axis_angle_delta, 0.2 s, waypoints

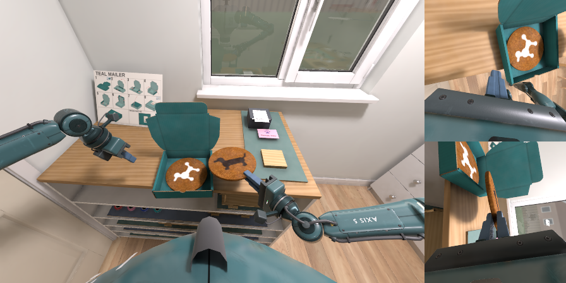R 413 -127 978, 84 51 -18, 15 9 98, 9. L 479 285 997, 21 -29 -93, -44 -88 18, 0. Base. Camera 112 -1 1422, 73 -1 -68, -1 -100 0

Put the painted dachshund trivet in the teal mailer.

right position: -0.9 5.0 -0.3; rotation: 0.14 -0.12 0.98 4.3; gripper: 0.4
left position: 0.0 0.0 0.0
base: 0.0 0.0 0.0
